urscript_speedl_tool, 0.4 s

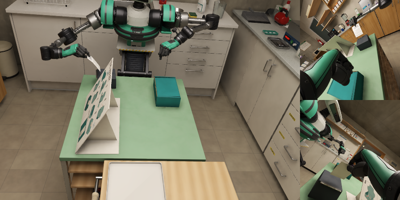R -301 692 1293, 79 59 16, 58 -80 10, 0, tips 15 48 122, 16 57 124, 7 45 62, -10 42 56, -22 42 51. L 133 708 1380, -27 95 -17, 82 32 47, 0, tips 21 -45 81, 17 -48 124, 6 -43 74, -10 -40 66, -22 -39 59. Base. Camera 1683, 5 60 80, 100 -9 0

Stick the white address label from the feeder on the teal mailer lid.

speedl(in_tool([0.001, 0.016, -0.015, 0.00, 0.00, 0.00]), a=5) # right
rq_move(255) # right
set_thumb([0.000, 0.000, 0.000]) # right
set_index([0.000, 0.000, 0.000]) # right
set_middle([0.000, 0.000, 0.000]) # right
set_ring([0.000, 0.000, 0.000]) # right
set_little([0.000, 0.000, 0.000]) # right
speedl(in_tool([0.000, 0.000, 0.000, 0.00, 0.00, 0.00]), a=5) # left
rq_move(255) # left
set_thumb([0.000, 0.000, 0.000]) # left
set_index([0.000, 0.000, 0.000]) # left
set_middle([0.000, 0.000, 0.000]) # left
set_ring([0.000, 0.000, 0.000]) # left
set_little([0.000, 0.000, 0.000]) # left
set_base([0.000, 0.000, 0.000])
